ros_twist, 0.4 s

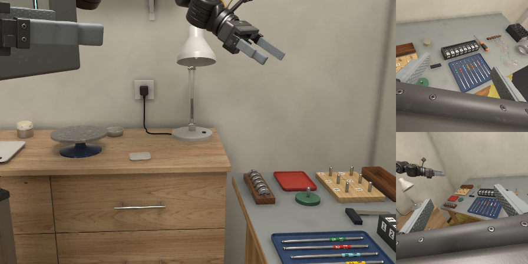R 420 -109 497, 31 95 -7, 94 -31 -11, 110. L 420 490 416, 87 3 -50, 4 -100 1, 110. Camera 785 -427 513, -50 82 -28, 85 52 1

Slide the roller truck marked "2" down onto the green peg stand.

right_twist: {linear: {x: 0.001, y: 0.000, z: 0.030}, angular: {x: 0.00, y: 0.00, z: 0.00}}
right_gripper: {position: 0.110}
left_twist: {linear: {x: 0.000, y: 0.000, z: 0.000}, angular: {x: 0.00, y: 0.00, z: 0.00}}
left_gripper: {position: 0.110}
